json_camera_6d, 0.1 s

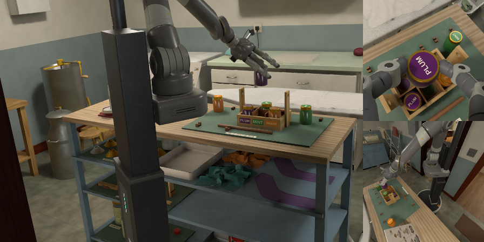R 358 -246 1841, 72 54 43, 35 25 -90, 40, tips 0 -33 176, 30 95 177, 0 30 178, -30 94 176. Base. Camera 645, -8 -95 -31
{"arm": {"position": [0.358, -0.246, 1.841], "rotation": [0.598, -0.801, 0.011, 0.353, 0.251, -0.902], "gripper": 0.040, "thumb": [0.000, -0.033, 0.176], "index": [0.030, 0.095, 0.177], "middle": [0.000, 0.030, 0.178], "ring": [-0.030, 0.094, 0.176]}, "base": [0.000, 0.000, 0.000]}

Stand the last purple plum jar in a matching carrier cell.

{"arm": {"position": [0.342, -0.222, 1.883], "rotation": [0.607, -0.795, -0.011, 0.320, 0.257, -0.912], "gripper": 0.025, "thumb": [0.000, -0.018, 0.172], "index": [0.030, 0.095, 0.177], "middle": [0.000, 0.008, 0.171], "ring": [-0.030, 0.094, 0.176]}, "base": [0.000, 0.000, 0.000]}
